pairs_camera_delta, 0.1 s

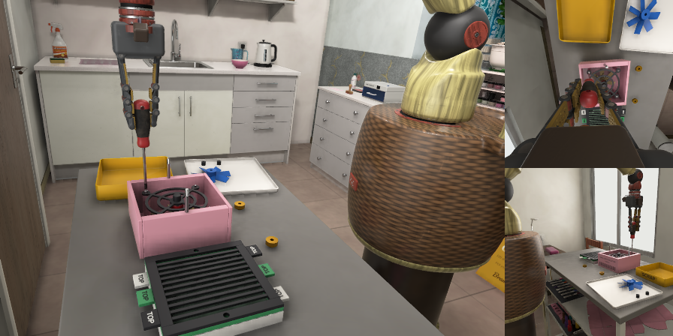R -226 -105 730, -7 93 37, 92 -8 38, 29. Camera 434, 7 -92 -37

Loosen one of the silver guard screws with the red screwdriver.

position x=+1 y=+0 z=+1 rotation rx=-1.9 ry=+26.6 rz=+10.7 grip=-9
